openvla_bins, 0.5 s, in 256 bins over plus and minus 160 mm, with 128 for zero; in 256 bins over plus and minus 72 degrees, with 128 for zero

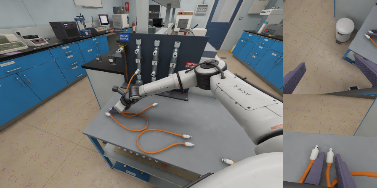R -188 103 634, -61 40 68, 40 -58 71, 27. L -408 27 183, -16 45 88, 93 -23 29, 128. Base. Head -22 39. Camera 500, 0 -77 -64

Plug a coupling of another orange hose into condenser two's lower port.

128 128 128 128 128 128 0 128 128 128 128 128 128 255 128 128 128 128 128
